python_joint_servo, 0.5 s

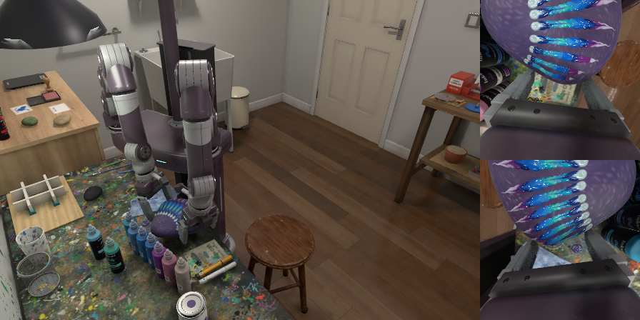R joints -55 38 5 122 60 9 85, 253 133 69, -1 21 -98, 100 0 -1, 91. L joints 34 23 26 119 17 24 17, 284 309 72, -10 -21 -97, -92 40 1, 94. Torso joints 653. Base. Camera 866 773 829, -73 -39 -56, -47 88 0
right.servo_j([-0.951, 0.671, 0.089, 2.131, 1.053, 0.155, 1.487])
right.gripper.move(0.091)
left.servo_j([0.592, 0.405, 0.459, 2.073, 0.293, 0.421, 0.291])
left.gripper.move(0.094)
torso.move(0.653)
base.move(0.000, 0.000, 0.000)

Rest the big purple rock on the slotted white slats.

right.servo_j([-0.940, 0.658, -0.057, 2.202, 0.796, 0.207, 1.734])
right.gripper.move(0.090)
left.servo_j([0.576, 0.327, 0.416, 2.117, 0.274, 0.505, 0.342])
left.gripper.move(0.092)
torso.move(0.654)
